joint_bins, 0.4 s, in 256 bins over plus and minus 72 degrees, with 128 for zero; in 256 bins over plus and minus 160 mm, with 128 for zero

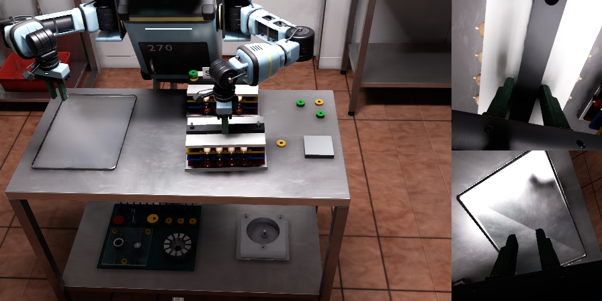R joints 122 62 -77 106 -80 108 62, 460 -338 222, 0 0 -100, -27 -96 0, 28. L joints 122 44 -92 101 96 -92 -30, 510 217 138, 0 -1 -100, -100 -5 0, 39. Torso joints 426. Base. Camera 1780 314 1228, -72 -6 -69, -5 100 -3

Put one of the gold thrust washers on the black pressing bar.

128 128 128 128 128 128 128 65 129 128 129 128 129 126 128 106 128 128 128 128
